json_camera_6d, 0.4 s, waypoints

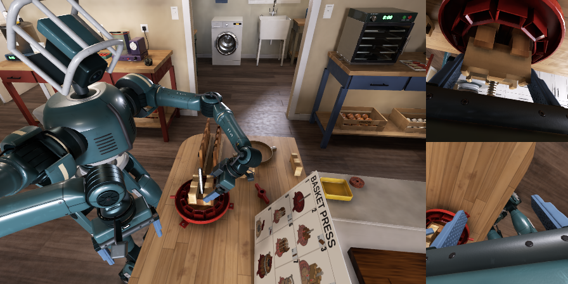R -185 243 514, 4 79 61, -83 36 -42, 106. L -15 167 791, -63 57 53, -11 60 -79, 95. Base. Camera 1504, -2 -79 -61
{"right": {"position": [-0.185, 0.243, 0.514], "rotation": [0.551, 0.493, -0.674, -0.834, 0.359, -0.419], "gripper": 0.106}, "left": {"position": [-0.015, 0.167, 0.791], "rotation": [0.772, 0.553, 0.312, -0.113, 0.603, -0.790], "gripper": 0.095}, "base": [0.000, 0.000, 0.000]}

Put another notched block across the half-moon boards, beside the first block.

{"right": {"position": [-0.185, 0.243, 0.514], "rotation": [0.551, 0.492, -0.674, -0.834, 0.359, -0.419], "gripper": 0.106}, "left": {"position": [-0.015, 0.167, 0.791], "rotation": [0.772, 0.553, 0.313, -0.113, 0.604, -0.789], "gripper": 0.106}, "base": [0.000, 0.000, 0.000]}
